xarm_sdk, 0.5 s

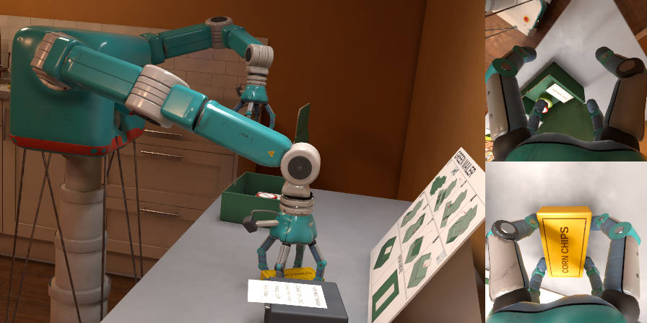R 580 -495 25, 1 0 -100, 32 95 0, 75, tips 0 -46 123, 42 0 123, 0 42 123, -46 0 123. L 442 193 192, 0 -11 -99, 13 99 -11, 95, tips 0 54 123, 55 0 123, 0 -54 123, -54 0 123. Base. Camera 547 -1447 433, -7 98 -21, 99 9 9
right.set_servo_cartesian([579.8, -494.9, 24.8, 179.9, 0.3, 161.6])
right.set_gripper_position(509)
right.move_thumb(0.0, -46.5, 123.0)
right.move_index(41.7, 0.0, 122.8)
right.move_middle(0.0, 42.4, 122.8)
right.move_ring(-45.6, 0.0, 123.1)
left.set_servo_cartesian([442.2, 192.8, 191.6, -173.6, 0.6, 172.6])
left.set_gripper_position(643)
left.move_thumb(0.0, 54.4, 123.4)
left.move_index(54.5, 0.0, 123.1)
left.move_middle(0.0, -54.4, 122.9)
left.move_ring(-54.5, 0.0, 123.0)
base.move(0.0, 0.0, 0.0)

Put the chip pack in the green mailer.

right.set_servo_cartesian([578.6, -493.8, 116.4, 179.8, 0.2, 161.5])
right.set_gripper_position(410)
right.move_thumb(0.0, -34.7, 122.0)
right.move_index(22.6, 0.0, 118.8)
right.move_middle(0.0, 23.0, 118.6)
right.move_ring(-25.5, 0.0, 120.3)
left.set_servo_cartesian([442.3, 193.1, 191.5, -173.6, 0.6, 172.6])
left.set_gripper_position(644)
left.move_thumb(0.0, 54.1, 123.0)
left.move_index(54.9, 0.0, 123.1)
left.move_middle(0.0, -53.9, 123.7)
left.move_ring(-54.2, 0.0, 123.5)
base.move(0.2, 0.0, 0.0)
